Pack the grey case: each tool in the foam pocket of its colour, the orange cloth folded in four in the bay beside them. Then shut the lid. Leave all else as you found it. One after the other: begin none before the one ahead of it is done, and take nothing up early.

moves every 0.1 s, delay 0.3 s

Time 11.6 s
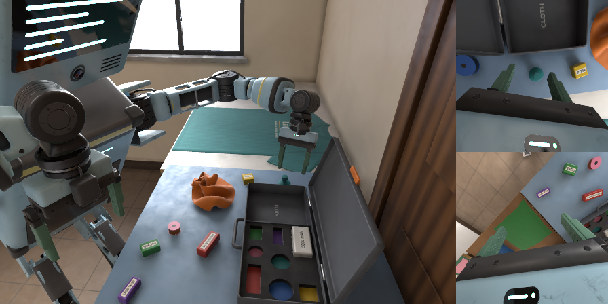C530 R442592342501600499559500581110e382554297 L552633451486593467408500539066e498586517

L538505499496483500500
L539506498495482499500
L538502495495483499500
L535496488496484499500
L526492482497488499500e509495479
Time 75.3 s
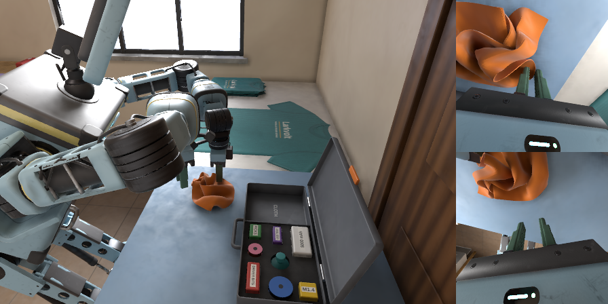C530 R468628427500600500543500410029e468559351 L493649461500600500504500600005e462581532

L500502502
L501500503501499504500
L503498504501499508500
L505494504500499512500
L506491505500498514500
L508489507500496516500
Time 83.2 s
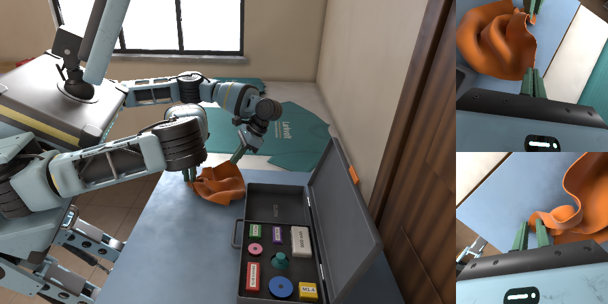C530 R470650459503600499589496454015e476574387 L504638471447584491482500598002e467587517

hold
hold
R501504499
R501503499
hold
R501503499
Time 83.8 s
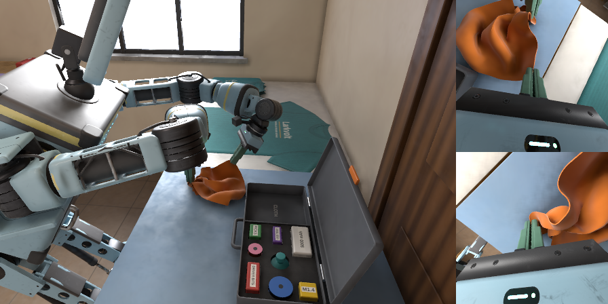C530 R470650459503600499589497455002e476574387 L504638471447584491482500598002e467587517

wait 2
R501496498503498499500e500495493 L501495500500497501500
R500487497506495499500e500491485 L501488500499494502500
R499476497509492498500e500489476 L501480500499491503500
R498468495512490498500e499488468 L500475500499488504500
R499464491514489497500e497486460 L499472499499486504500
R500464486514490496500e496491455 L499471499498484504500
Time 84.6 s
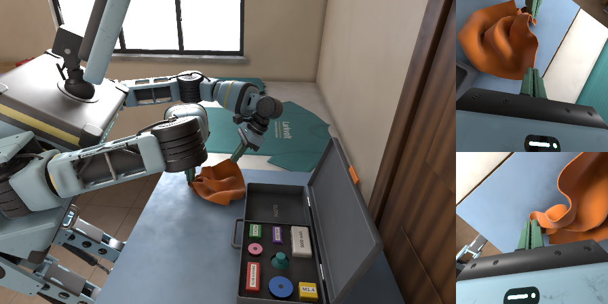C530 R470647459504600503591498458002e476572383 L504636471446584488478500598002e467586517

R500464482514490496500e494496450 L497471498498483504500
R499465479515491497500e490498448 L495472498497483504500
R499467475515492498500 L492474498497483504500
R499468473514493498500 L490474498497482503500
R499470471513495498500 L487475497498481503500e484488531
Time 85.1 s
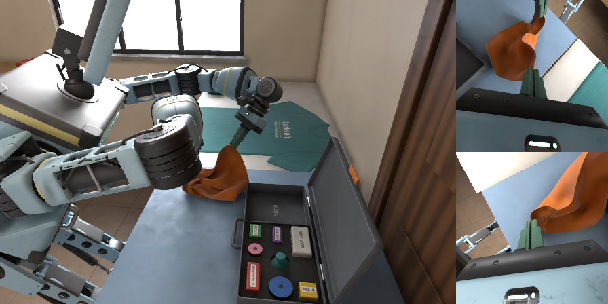C530 R470628453507596529597500476002e474567361 L504621471446579471453500588002e465581523

R499472471512496499500 L484477497498482503500e482487531
R499474470511498499500 L481478497497482502500
R499475470511499499500 L479480496497482501500
R498477471510500499500 L477482495498482501500
R499479472508502499500 L475483494498482501500
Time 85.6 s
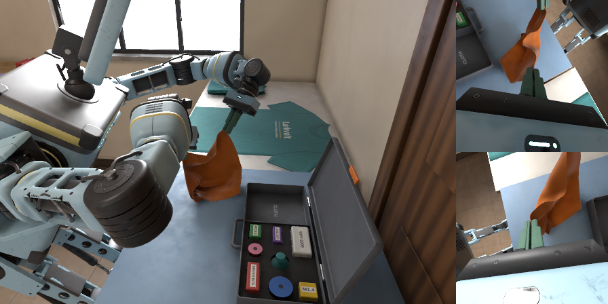C530 R469611438507585553599500487002e464570332 L497607469455575451427500568002e458575539

R499481474506504500500 L473484494498482501500
R499482476505505500500e473501477 L472485494498481501500
R499483478504504499500 L471486493499481500500
R499484479503502499500 L470487492499482500500e471488520
R498486480502497500500 L470488491499484500500e473486515
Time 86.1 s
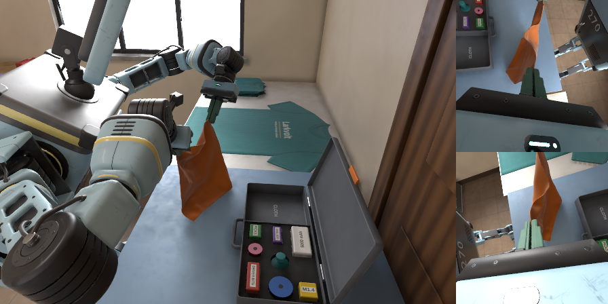C530 R468599422510574566599500485002e448575312 L484597467473572436408500539002e444571556

R498487482501491500500 L472489492500485501500
R498489487500487500500 L477491493500487501500
R498492491500485501500 L482494495500489500500
R499496495500487501500 L489497497500492500500e492499505
R499498497500491500500 L494498498500494500500e498504503
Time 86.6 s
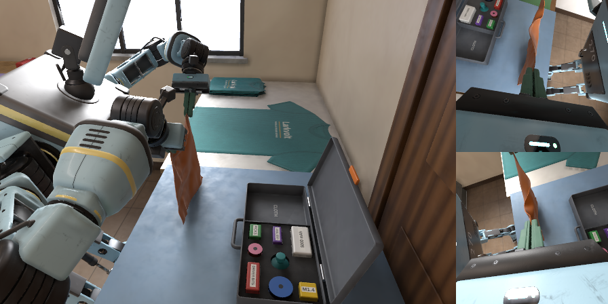C530 R467590411510570571599500487002e437577304 L468590463495571430400500508002e430565566

R500499499500495500500
hold
hold
hold
hold
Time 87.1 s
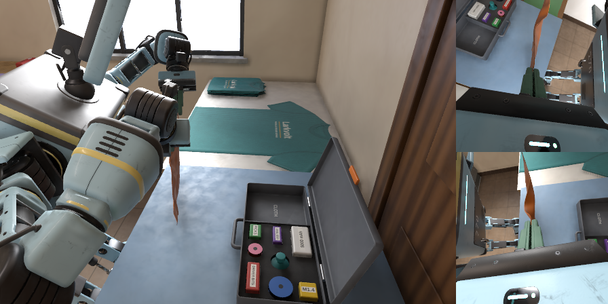C530 R466588408495570571600500506002e439579304 L462588461505571430400500494002e426564568

hold
hold
hold
hold
hold
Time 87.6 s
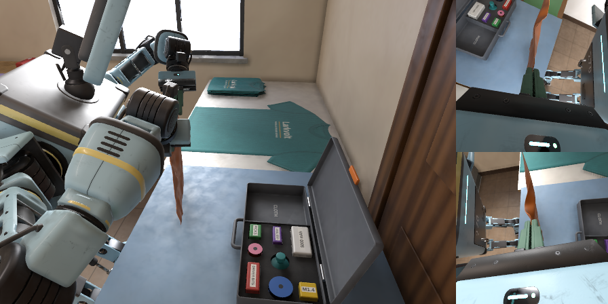C530 R466588408495570571600500507002e439579304 L463588461504571430400500494002e426564568

hold
hold
hold
hold
hold
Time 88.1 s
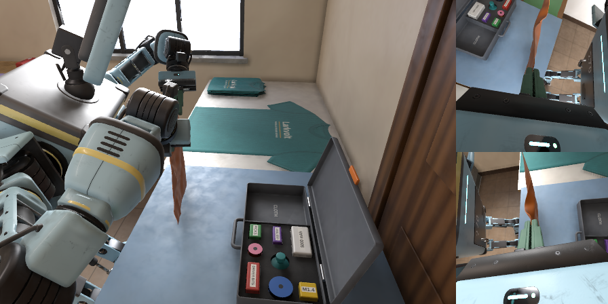C530 R466588408495570571600500507002e439579304 L463588461504571430400500494002e426564568

hold
hold
hold
hold
hold
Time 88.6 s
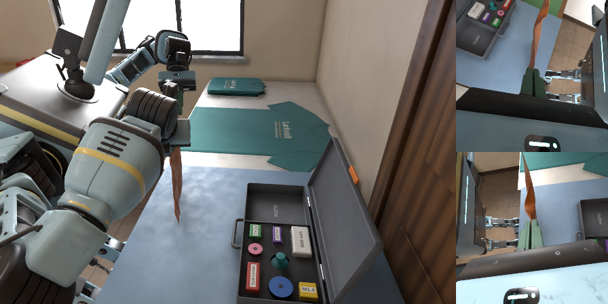C530 R466588408495570571600500507002e439579304 L463588461504571430400500494002e426564568

hold
hold
hold
hold
hold
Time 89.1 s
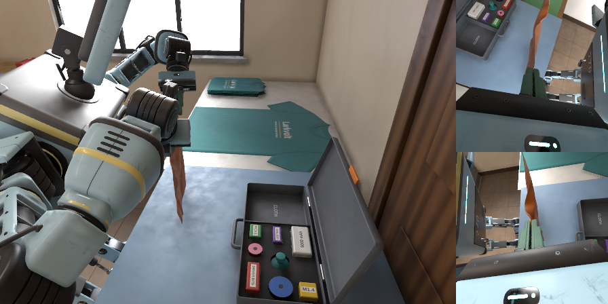C530 R466588408495570571600500507002e439579304 L463588461504571430400500494002e426564568

hold
hold
hold
R507508500 L507508501
R516517501 L515516501
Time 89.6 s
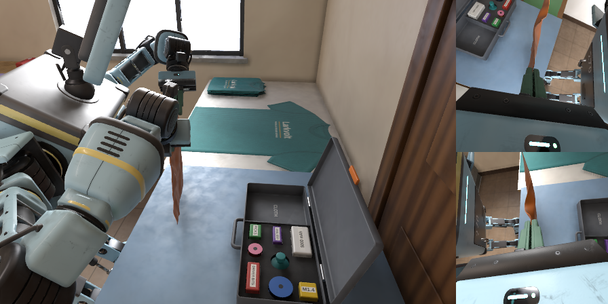C530 R466588408495570571600500507002e439579304 L463588461504571430400500494002e426564568

R525523502 L525522502
R531525503e510506506 L531524503
R534524503 L534524503
R535521503 L535522503
R535523503 L535523503e516509491
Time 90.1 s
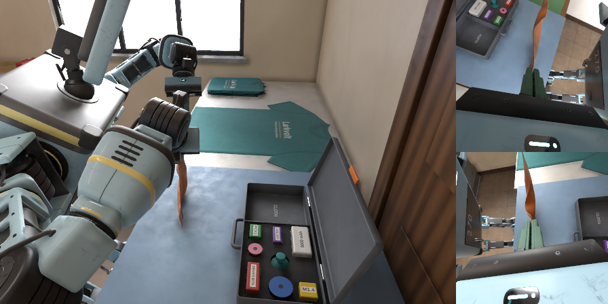C530 R472594408495570571600501507002e441581305 L469594461504571429400500494002e429567567

R534525503 L534526503e516509490
R533527502 L532527502e514511492
R531528502 L531528502
R530529503 L530529503
R528529503500500499500 L528529503
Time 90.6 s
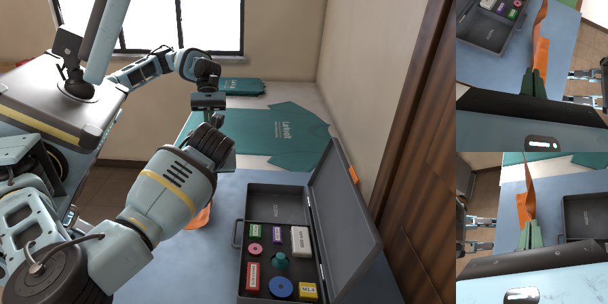C530 R491607410495571571600501507002e449585311 L487607463504571429400500494002e437573563

R517523502500495498500 L516523501501505498500
R504516500499490497500 L504516500502510497500
R494509499498487496500 L495509500503513496500
R490505499498486495500 L491505500503514496500
R491503499498488496500 L491503499503512497500
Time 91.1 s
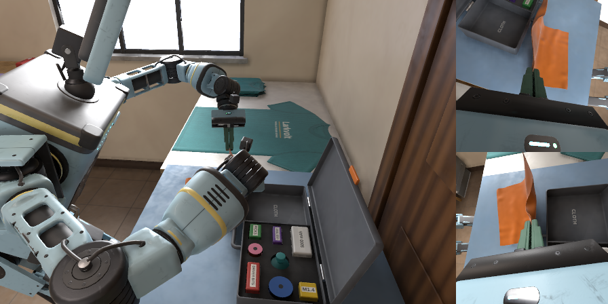C530 R505622411493571570599500510002e456592317 L502622463503571430400501497002e445581557

R493502499498491498500 L493502499502509499500
R496501500499495499500 L496501500501505499500
hold
R500500500 L500500500500500500500
hold
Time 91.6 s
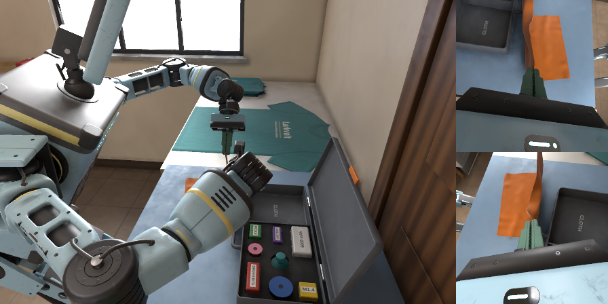C530 R502626410483574565595494531002e458593320 L498625463492574434402506519002e448583555

L500500500
hold
hold
hold
hold
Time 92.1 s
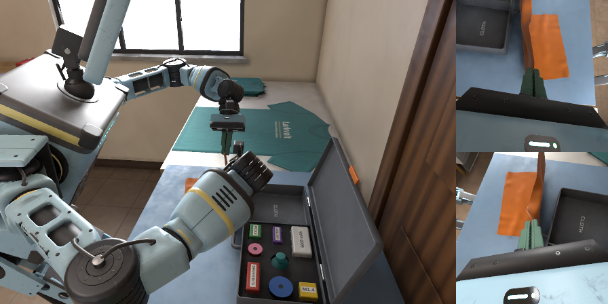C530 R501626410483574565594494533002e458593320 L498625463491575434402507520002e448584555

hold
R495502499499498498500 L495502499501502498500e498496502
R490505498498495495500e496496495 L488505498503504496500e498493504
R483508497496492492500 L481508497505505493500
R480510497495491490500 L477509497506506492500
R477513496495490490500 L474512496507508491500
R476513496495489489500 L474513496508508490500
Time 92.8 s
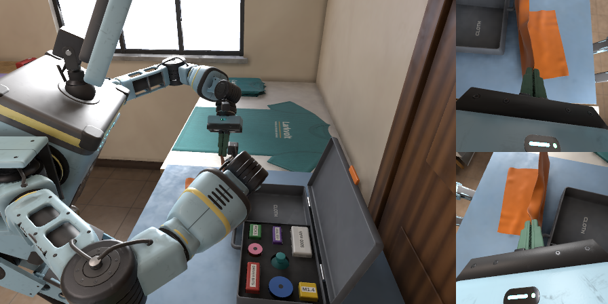C530 R499627410483577562592490538002e457593319 L495627463492577436404510524002e447582555

R477513496494490489500 L475513496508507490500
R478514496494491488500 L476514497508507489500
R480515496494493486500 L479514497509506488500e500487497
R482516497494496485500 L481515498509504487500e501486495
R483515498494497485500 L483514498509503486500e503488493
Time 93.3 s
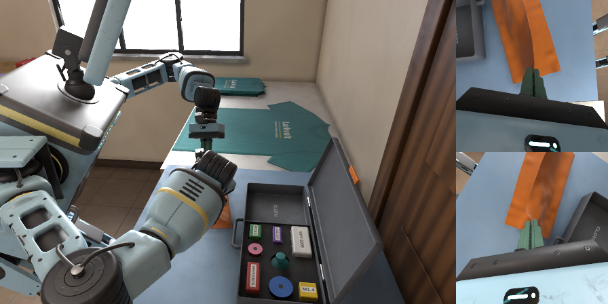C530 R486634408489586551580477555002e453592315 L481634461500586448411523539002e445579557

R483515498494497485500 L483515498509503486500e506491490
R484514498495497485500 L484514498508503487500e507493490
R486513498495497487500 L486513499508503488500e509496488
R489510499496498490500 L490509499506502491500e508498491
R493507500498499493514 L493506499504501494514e507499491
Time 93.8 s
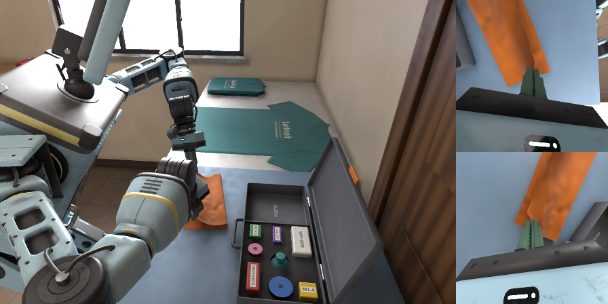C530 R476642407511591540567463565002e449592311 L471642460519591463422537550002e446573555

R496503500 L496503500
R499501499500500499500
hold
R499499500 L500499501
R497491497 L498491503
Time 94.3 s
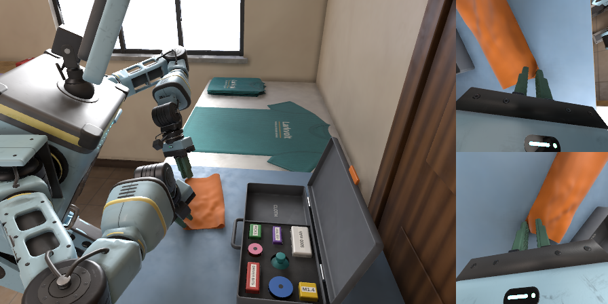C530 R472646406522590537560458568016e449593310 L467645459529591469428542555016e449572550

R496482493499499500524 L494482507500501500534
R499478492497496500500 L493476513502504500500
R502479495496493500500 L495475520504507501500
R505484499494489501500 L500479526506510503500
R507491502492486502500 L504485530507514503500
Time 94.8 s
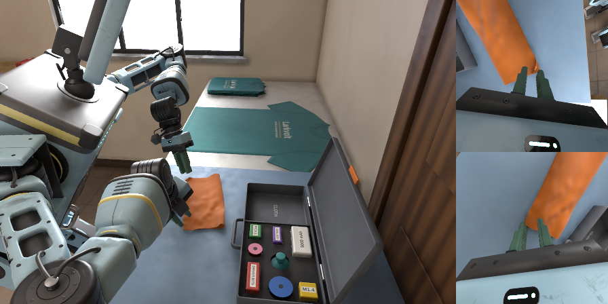C530 R471641404522591536559458569029e447592309 L465640462529591469429542556027e447570552

R509494504491485502500 L505488532508516503500e477497517
R510495504491484501500e517490516 L505488531508515504500
R510496503492484501500e516490517 L505488531508515504500e486507512
R511496504492485501500 L505488531509516503500e489511512
R511496504491485501500 L505489532509516503500e490507509
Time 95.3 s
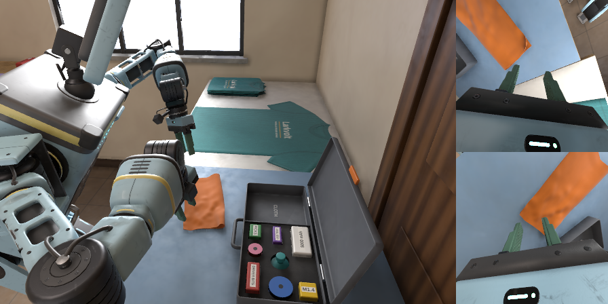C530 R474634405512595528541470586040e452587313 L466631477518595475442531576050e434565563

R511495504491485501500 L505488532509515503500e490500506
R511495503492485501500 L505488532508515503500
R511495503492485501500 L505488532508515503500
R511495503492485501500 L506488531508515503500e496506504
R510496503492487501500 L505489529508514503500e498506503
